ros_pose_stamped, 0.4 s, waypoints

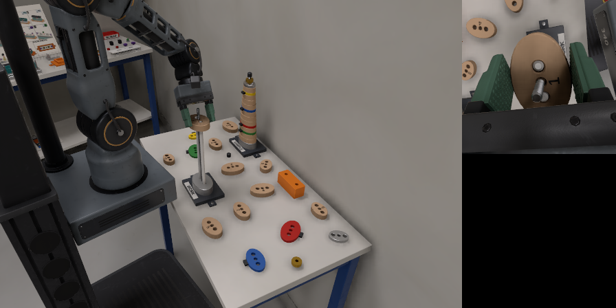R 298 -60 266, -12 -51 -85, -98 22 0, 59. Base. Camera -155 -781 723, 51 65 -56, 79 -62 0
pose: {position: {x: 0.2982, y: -0.0601, z: 0.2664}, orientation: {x: 0.602, y: -0.750, z: 0.169, w: 0.213}}
gripper: {position: 0.0587}
base: {forward: 0.0000, left: 0.0000, turn_left: 0.000}

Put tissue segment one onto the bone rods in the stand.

pose: {position: {x: 0.2991, y: -0.0557, z: 0.2664}, orientation: {x: 0.569, y: -0.709, z: 0.261, w: 0.325}}
gripper: {position: 0.0574}
base: {forward: 0.0002, left: 0.0000, turn_left: 0.001}
